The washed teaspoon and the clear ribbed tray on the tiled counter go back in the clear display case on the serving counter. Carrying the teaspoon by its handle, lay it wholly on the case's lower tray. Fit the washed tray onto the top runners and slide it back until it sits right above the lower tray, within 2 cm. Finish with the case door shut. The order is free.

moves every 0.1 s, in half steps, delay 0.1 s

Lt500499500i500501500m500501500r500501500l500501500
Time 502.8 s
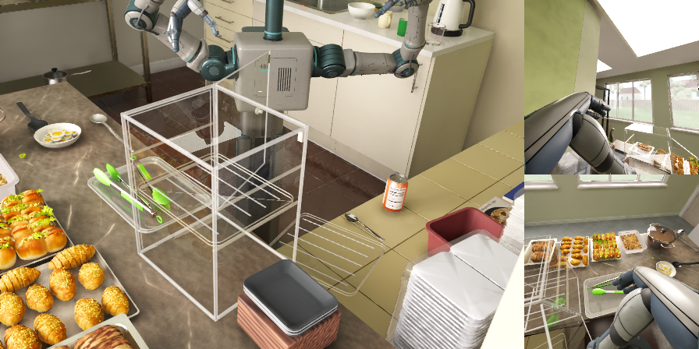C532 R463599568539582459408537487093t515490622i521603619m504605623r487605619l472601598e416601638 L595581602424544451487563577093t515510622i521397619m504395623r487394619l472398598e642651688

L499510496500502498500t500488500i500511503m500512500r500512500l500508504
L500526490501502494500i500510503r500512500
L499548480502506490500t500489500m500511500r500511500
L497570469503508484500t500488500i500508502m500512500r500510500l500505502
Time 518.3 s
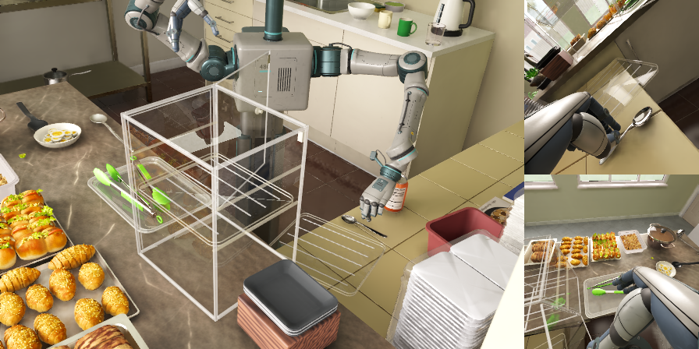C532 R463599568539582459408537487093t515490622i521603619m504605623r487605619l472601598e416601638 L594726549500600500572500570000t516458620i523448620m506450622r492471565l483469557e634638637

L500496500
Li500503499
Lt500499500i500501500m500501500r500499499l500500502
Lt500500501r500499501
L498502502500496500500t500503500i500497500m500497500r499500503l501501504
L496504501500494500500t500507501i501492502m501490501r499500503l500500508
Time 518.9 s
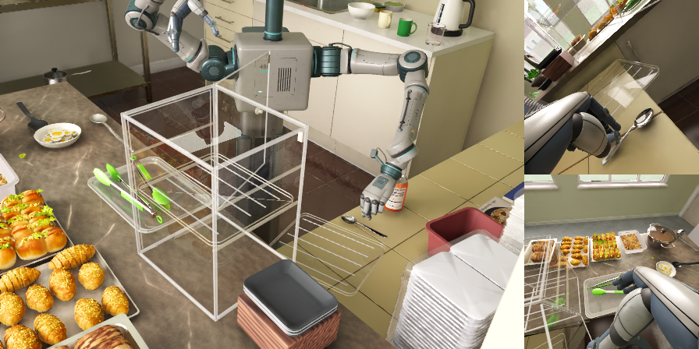C532 R463599568539582459408537487093t515490622i521603619m504605623r487605619l472601598e416601638 L593725549500600500572500570000t516459621i523448620m506450622r492471565l483469557e634637637

L496506501500494500500t499510501i500488502m500486501r499498507
L496506501500494500500t499509501r500499506l500499506
L496506501500494500500m500494500r500499503
L495506503500492500500r500499503l500499502
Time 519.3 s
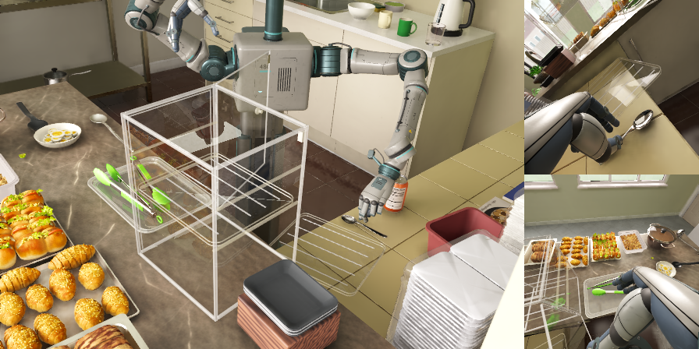C532 R463599568539582459408537487093t515490622i521603619m504605623r487605619l472601598e416601638 L593726550500600500568500573017t515469622i524436623m506436623r492470574l482469565e634636637

L494506501500492500500r500499503l500499502
L496506501500494500500l500499502
L496508501500494500500r500500502l500499504
L496510501500492500500
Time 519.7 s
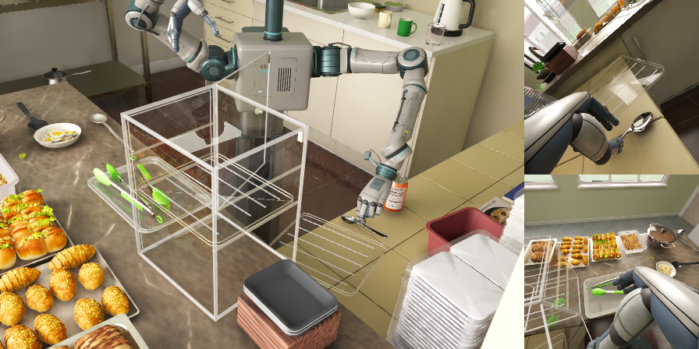C532 R463599568539582459408537487093t515490622i521603619m504605623r487605619l472601598e416601638 L592727550500600500564500577020t514470622i523435623m506435623r492469577l482468568e633634636

L496514501500494500500
L498518502500496500500
L500520502
L500520500
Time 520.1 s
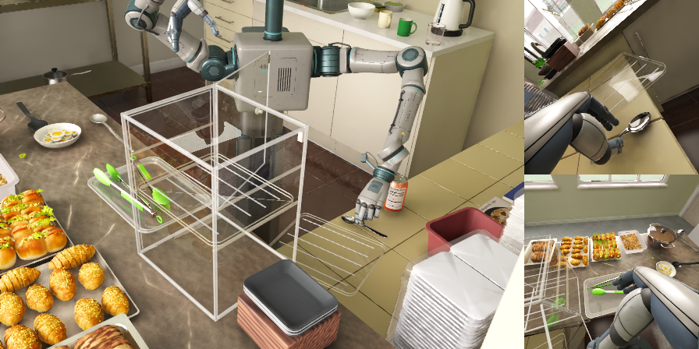C532 R463599568539582459408537487093t515490622i521603619m504605623r487605619l472601598e416601638 L591730550500600500561500579020t514470622i523435623m506435623r492469578l482468570e632634635

L500520500
L500518500
L500510500
hold
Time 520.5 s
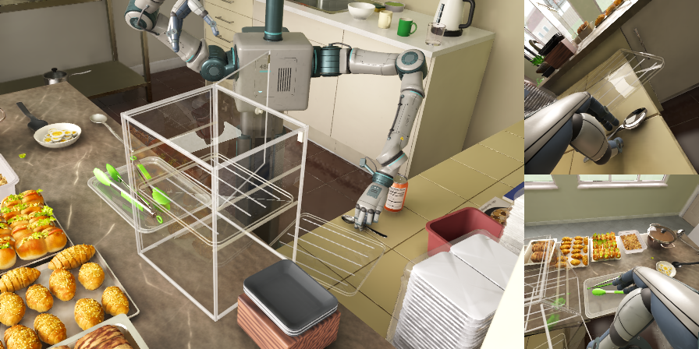C532 R463599568539582459408537487093t515490622i521603619m504605623r487605619l472601598e416601638 L591734550500600500561500580020t515471622i523435623m506435623r492469578l482468570e632636634

hold
Lt501500500
Lt501495500i500507499m500506500
L500504500
Lt500495500i500506499m500506500
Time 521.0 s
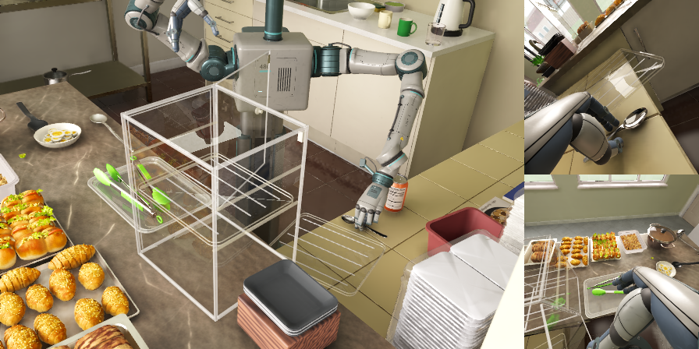C532 R463599568539582459408537487093t515490622i521603619m504605623r487605619l472601598e416601638 L591734550500600500561500579013t515468622i523441622m506439623r492469578l482468570e632636634

Lt500495500i500504499m500506500
Lt500495500i500504499m500506500
Lt500495500i500504499m500506500
Lt500494499
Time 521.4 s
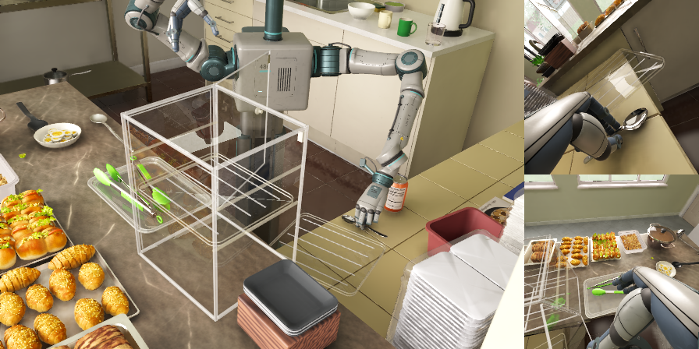C532 R463599568539582459408537487093t515490622i521603619m504605623r487605619l472601598e416601638 L591734550500600500561500579005t515465622i524445621m506445624r492469578l482468570e632636633

Lt500496499i499500500m500502499
Lt501490496i499502499m499505497r500501497l501500499
Lt502485494i499505499m499507496r500501496l501501496
Lt502484494i499507498m499508496r500501496l502501496
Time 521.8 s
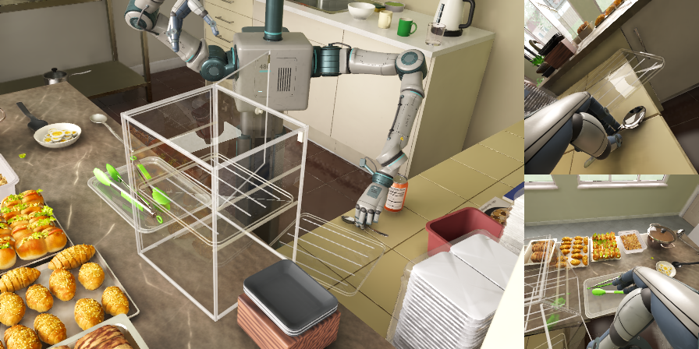C532 R463599568539582459408537487093t515490622i521603619m504605623r487605619l472601598e416601638 L591734550500600500561500579002t515463622i523445621m506447623r492469577l482468569e632636633

Lt501485494r500501496l502501496
Lr500501496l501500496
Lr500501496l501501496
Lt501489496i499504499m500506498r500501496l501501496
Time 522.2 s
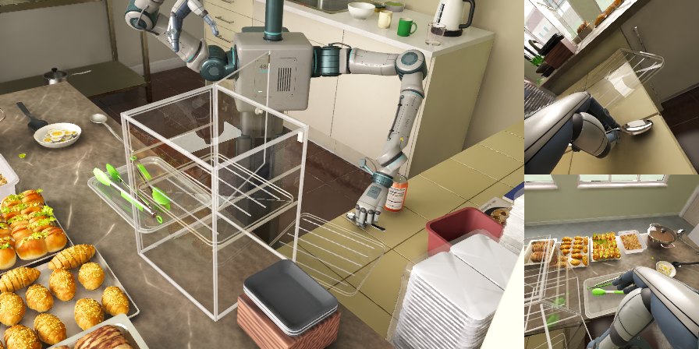C532 R463599568539582459408537487093t515490622i521603619m504605623r487605619l472601598e416601638 L591734550500600500561500579000t516457620i523448620m506451621r492471572l483469563e632636633

Lm500505498r500501496l501500496
Lr500501496
Li499505498m499505497r500501496l500500498
Lt501489495r500500496l500500498
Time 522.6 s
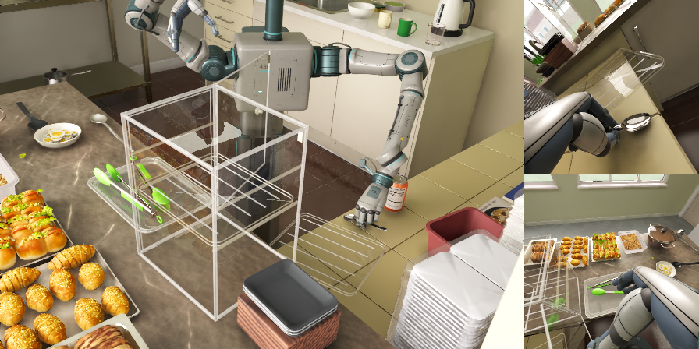C532 R463599568539582459408537487093t515490622i521603619m504605623r487605619l472601598e416601638 L591734550500600500561500579000t516457620i523448620m506451622r492472568l484469559e632636633

hold
Lr500500497
Lr500500497
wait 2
L500498500r499499498
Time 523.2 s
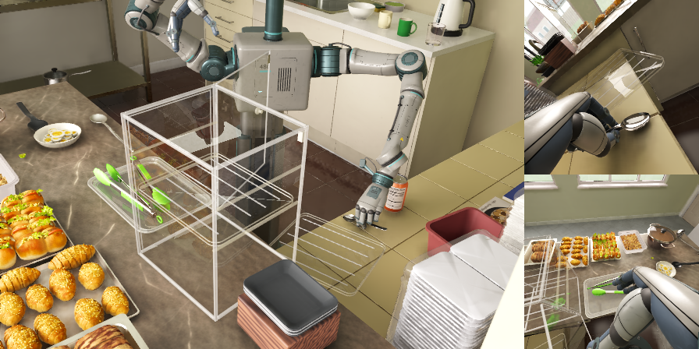C532 R463599568539582459408537487093t515490622i521603619m504605623r487605619l472601598e416601638 L591734550500600500561500579000t516456620i523448620m505451621r492472564l483469556e632636634

L500496500
L500492500
L500488500
L500486498
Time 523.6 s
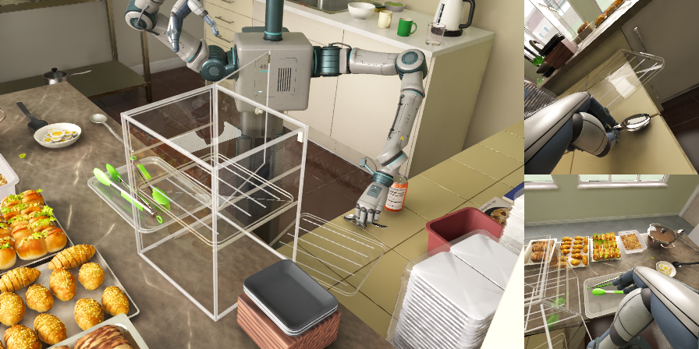C532 R463599568539582459408537487093t515490622i521603619m504605623r487605619l472601598e416601638 L591733550500600500561500579000t516456620i523448620m505451621r492471564l483469556e632635634

L501486496
L503486496
L505488495
L503492496
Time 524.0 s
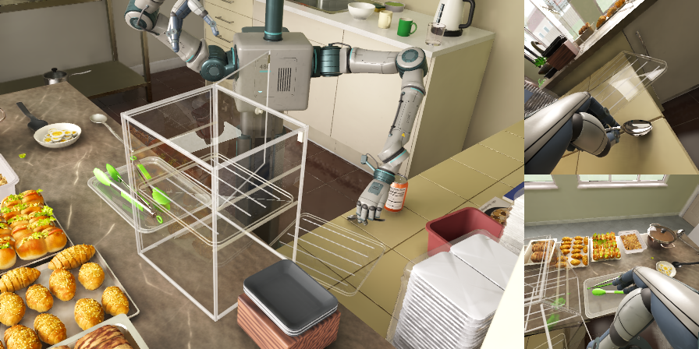C532 R463599568539582459408537487093t515490622i521603619m504605623r487605619l472601598e416601638 L591730550500600500561500580000t516456620i523448620m505451621r492471564l483469556e632634635

hold
hold
hold
L500496500
L500492500
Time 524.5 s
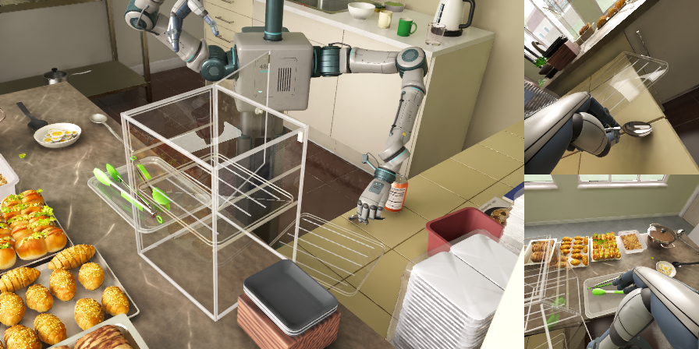C532 R463599568539582459408537487093t515490622i521603619m504605623r487605619l472601598e416601638 L592729549500600500561500579000t516456620i523448620m505451621r492471564l483469556e632634635

L502488498504500503500
L503488496505500507500
L507486493508500512500
L510484490510500514500
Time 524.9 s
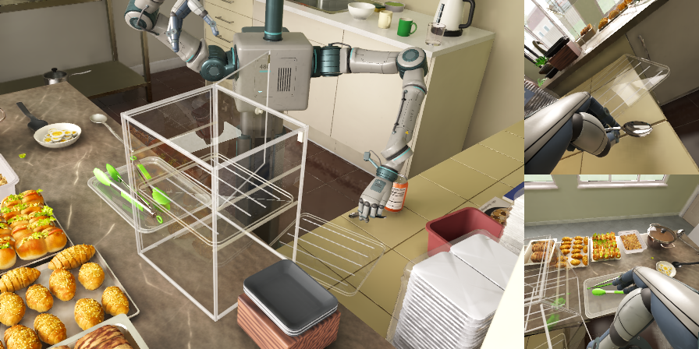C532 R463599568539582459408537487093t515490622i521603619m504605623r487605619l472601598e416601638 L592726549495600504561500580000t516456620i523448620m505451621r492471564l483469556e633635636

L512486488511500516500
L512488488513500517500
L510490490512500514500
L508492489508500512500
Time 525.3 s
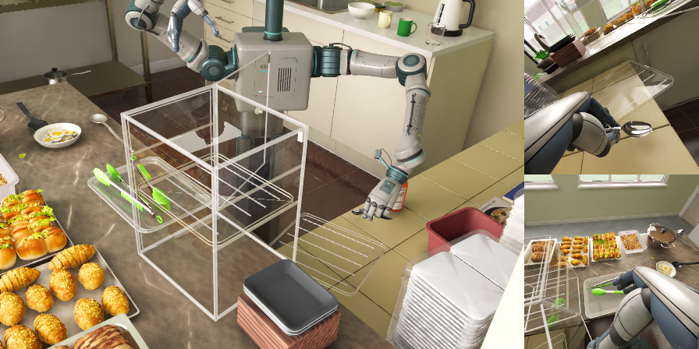C532 R464599568539582459408537487093t515490622i521603619m504605623r487605619l472601598e416601638 L594724547484598513561500580000t516456620i523448620m505451621r492471564l483469556e633640634

L503496494505500507500
L500498498
hold
hold
L492484497
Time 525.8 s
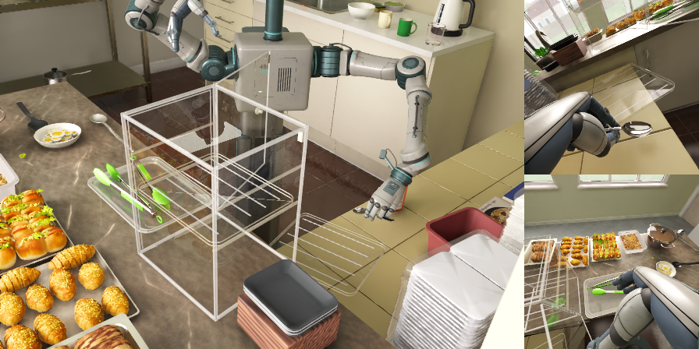C532 R463599568539582459408537487093t515490622i521603619m504605623r487605619l472601598e416601638 L594723546481597515561500580000t516456620i523448620m505451621r492471564l483469556e632641633

L483466493
L473446491e499480504
L464432488498498502500e498474502
L460428485
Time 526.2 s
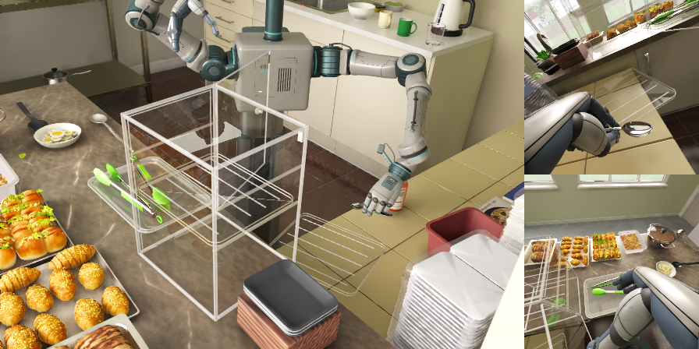C532 R464599568539582459408537487093t515490622i521603619m504605623r487605619l472601598e416601638 L590714544481597514560500580000t516456620i523448620m505451621r492471564l483469556e632636633

L454428482498498502500
L450434481498498502500
L447434481495496503500
L447436479495496503500
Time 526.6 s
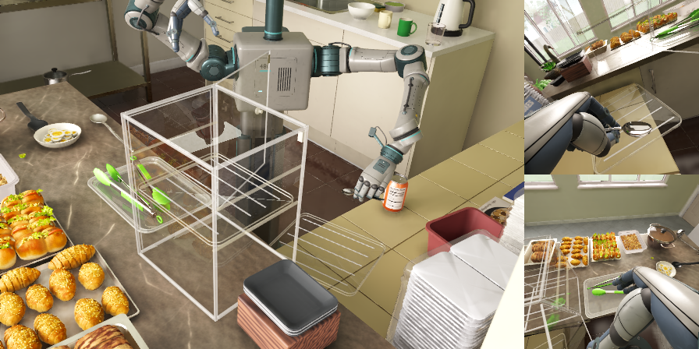C532 R464599568539582459408537487093t515490622i521603619m504605623r487605619l472601598e416601638 L581701540479597512559503581000t516456620i523448620m505451621r492471564l483469556e630630632

L447436479495496503500
L445438478493496505500
L443440480493496505500
L441440478493496505500
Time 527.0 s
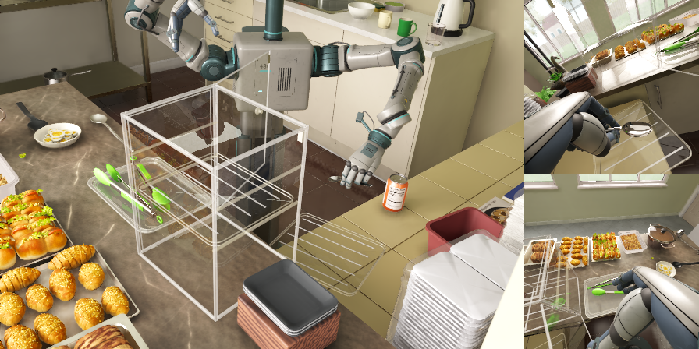C532 R463599568539582459408537487093t515490622i521603619m504605623r487605619l472601598e416601638 L568685535476597506556508583000t516456620i523448620m505451621r492471564l483469556e624621629

L441440478491496507500e476480486
L441442478489496506500e478482488
L441446478491496507500
L439446477491496507500
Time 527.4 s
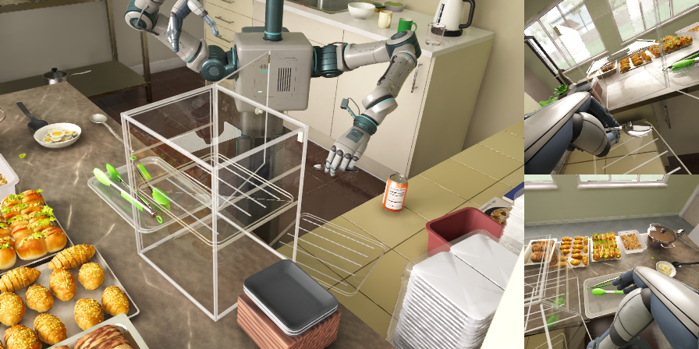C532 R463599568539582459408537487093t515490622i521603619m504605623r487605619l472601598e416601638 L554672529472596499553516583000t516456620i523448620m505451621r492471564l483469556e618616625

L437446477488494508500
L437450475486494508500
L435452475486494508500
L433456476488494508500
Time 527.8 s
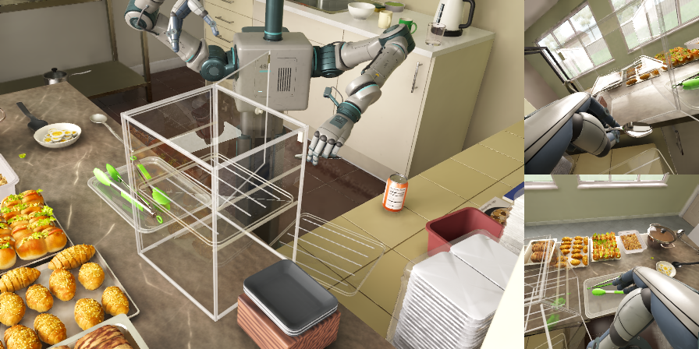C532 R463599568539582459408537487093t515490622i521603619m504605623r487605619l472601598e416601638 L542662524467594491549525584000t516456620i523448620m505451621r492471564l483469556e612612623

L433458474488494508500
L431460474486496508500
L433464474486496508500
L450472481491496507500
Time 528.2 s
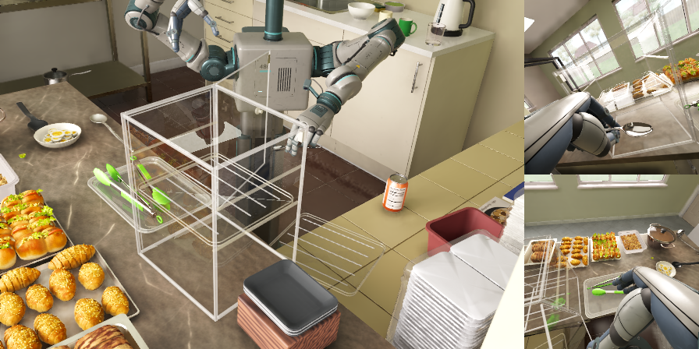C532 R463599568539582459408537487093t515490622i521603619m504605623r487605619l472601598e416601638 L525651517462590480543537582000t516456620i523448620m505451621r492471564l483469556e599606619

L466480488493496505500
L485490493
hold
hold
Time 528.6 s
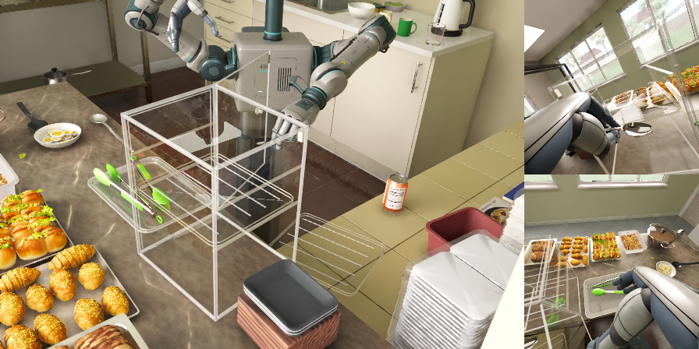C532 R463599568539582459408537487093t515490622i521603619m504605623r487605619l472601598e416601638 L518647515460588475540541582000t516456620i523448620m505451621r492471564l483469556e595605618

hold
L500500500
hold
L491500494
L479500482
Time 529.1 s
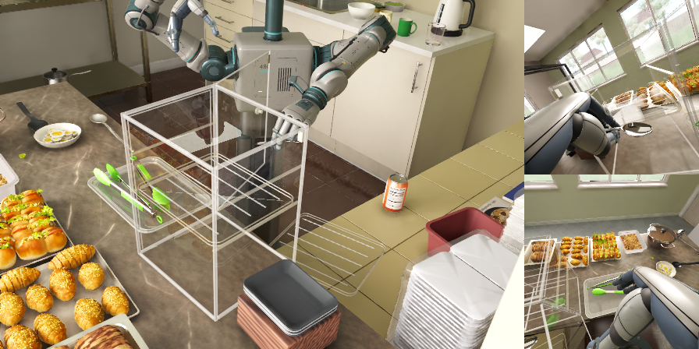C532 R463599568539582459408537487093t515490622i521603619m504605623r487605619l472601598e416601638 L519647515460588475540541582000t516456620i523448620m505451621r492471564l483469556e595605618

L467502470498500500500
L458502462498500502500t501492496i499505498m500504498
L458502462498500502500t501493498i499504499m500503499
L459502465496500499500t500495498i499503499
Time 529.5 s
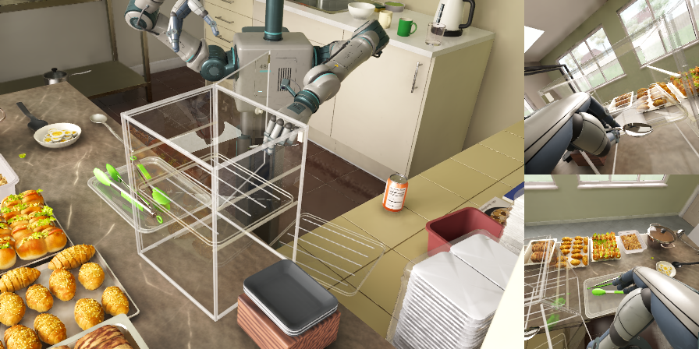C532 R463599568539582459408537487093t515490622i521603619m504605623r487605619l472601598e416601638 L512648509460588475541542581000t516456620i523448620m506451621r492471564l483469556e588608613

L463502467494498499500t500493497
L465504468494498499500i499504499m500504498
L467506468494500499500t501492497i499504499
L471508471494500497500
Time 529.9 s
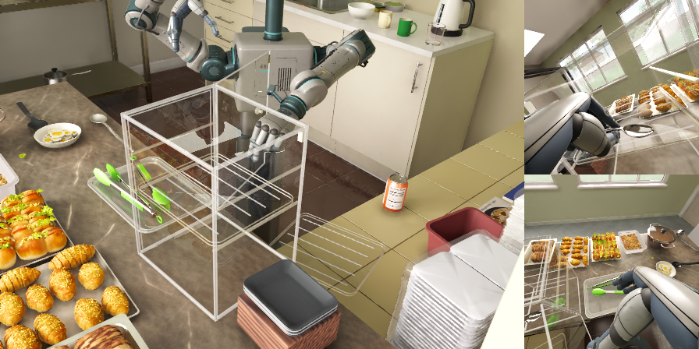C532 R463599568539582459408537487093t515490622i521603619m504605623r487605619l472601598e416601638 L503648500461587472541544580000t516457620i523448620m506451622r492471564l483469556e575616606

L472510475495498495500t501493497
L475512479495498493500t501492497
L479514482496500489500t500496498i500502499m500502499
L485514483496500489500t500497499r500499499l500500502
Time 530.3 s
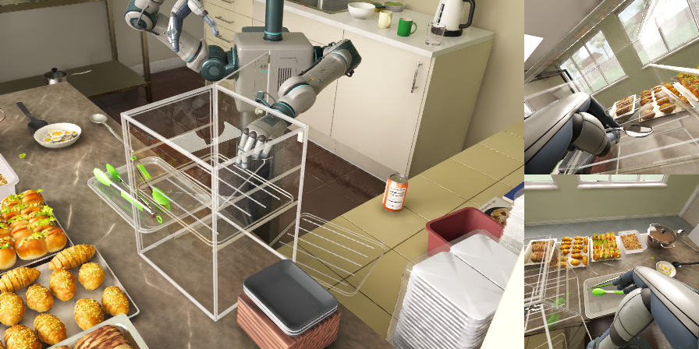C532 R464599568539582459408537487093t515490622i521603619m504605623r487605619l472601598e416601638 L497651495465588469543545578000t516457621i523448620m506451622r492471564l483469556e565623604

L488516488497500491500
L493514493497500491500m500501499r500499500l501500503
L494510497497500491500
L498510500499500494500
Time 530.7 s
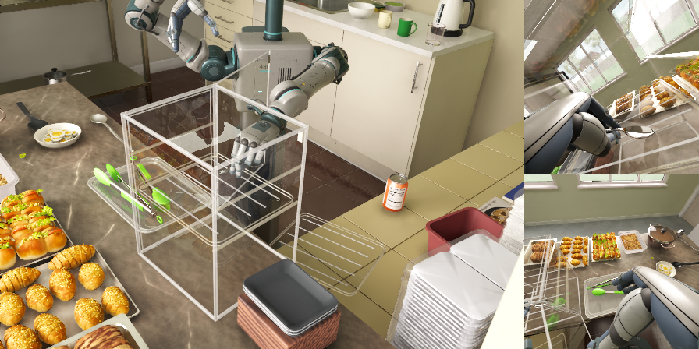C532 R463599568539582459408537487093t515490622i521603619m504605623r487605619l472601598e416601638 L495654493470590467546544578000t516458621i523448620m506451622r492471565l483470557e560626604

L498510500499500494500r499500500l501499502
L500508498499500494500
L498510500499500494500
L498510500499500494500
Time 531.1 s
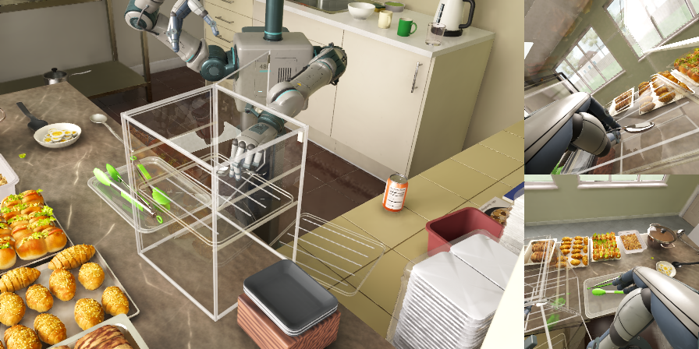C532 R463599568539582459408537487093t515490622i521603619m504605623r487605619l472601598e416601638 L495656492475591466548542577000t516458621i523448620m506450622r492470566l483469559e557628604

L500506500499500496500
L500502500t500495498
Lm499502499
Lr500500498
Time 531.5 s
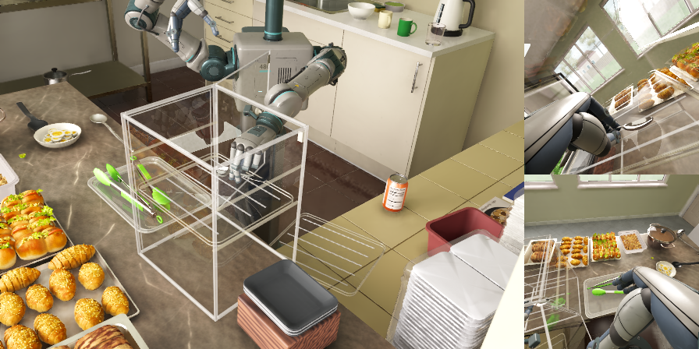C532 R463599568539582459408537487093t515490622i521603619m504605623r487605619l472601598e416601638 L495657492478591466549541577000t516458621i523448620m506450622r492470567l483469559e557628604

Lm500503499r500500497l501500500
Lt500496498i500501499m500501499r500500499l500500501
L500502500t500502500i500496501m500495500r500500503l500499504
L500504500t499509501i500490502m500488501r500501507l500499507
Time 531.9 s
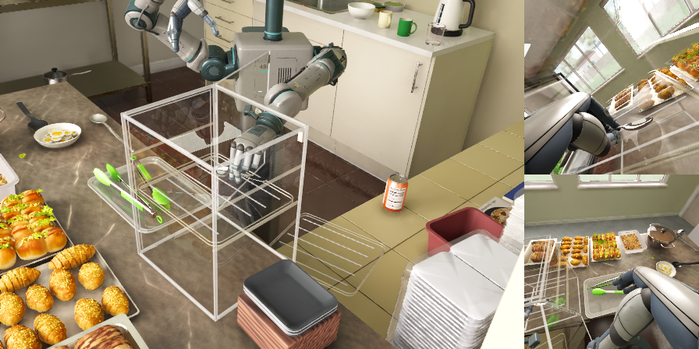C532 R463599568539582459408537487093t515490622i521603619m504605623r487605619l472601598e416601638 L494657492478591466549541577000t516457621i523448620m506451622r492470566l483469559e557628604

Lt499511501i501489502m500487501r500500507l500499510
L502502500i500492502r499500506
Lt500508501
Lt500508502i500499500r500499502
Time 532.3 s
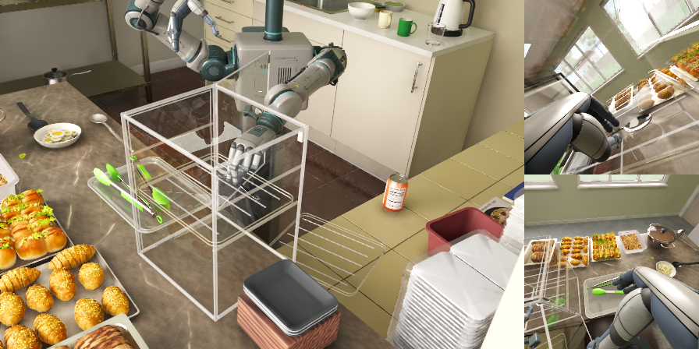C532 R463599568539582459408537487093t515490622i521603619m504605623r487605619l472601598e416601638 L495658492478591466549541577012t515464621i524437623m506437623r492470575l482468568e557628604

L498504500r500499501l500499502
Lt499508502r500499501
Lt499508502
Lt499509502
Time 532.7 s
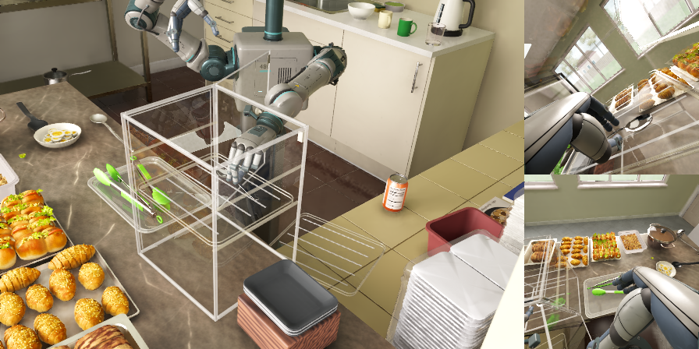C532 R464599568539582459408537487093t515490622i521603619m504605623r487605619l472601598e416601638 L495657492478591465549541577015t515466621i524436623m506436623r492469578l482468570e557628604

Lt499509503
L500496502498500502500t499510503
L501482504493500503500
L518474515491500505500t499508502
